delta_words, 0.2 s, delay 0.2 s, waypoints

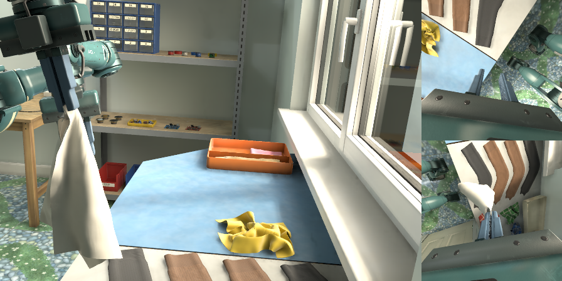R -190 117 556, 25 97 -1, 97 -25 -7, 2. L -258 277 825, 18 98 -2, -95 17 -25, 33. Base. Camera 1242, 2 28 96, 100 -6 0

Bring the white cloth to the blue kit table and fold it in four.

R near 1 tipaway 0 close 1 L near 1 cw 1 B500500500
